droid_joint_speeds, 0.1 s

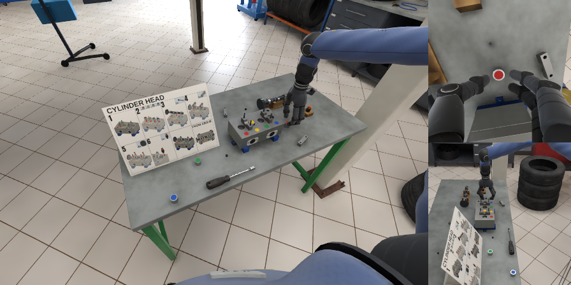R joints 100 57 -118 88 -73 7 -60, 769 -550 878, -4 0 -100, -100 1 4, 38, tips 0 -31 177, 15 29 178, -15 30 178. Torso joints 725. Base. Head -12 49. Camera 133 -25 1538, 64 -13 -76, -21 -98 0

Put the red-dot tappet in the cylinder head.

[-0.04, 0.00, 0.00, -0.01, 0.03, -0.02, 0.00, 0.75, 0.000, 0.000, 0.000, 0.000, 0.000, 0.000, 0.000, 0.000, 0.000, 0.000, 0.000, 0.000, 0.00, 0.00, 0.00]
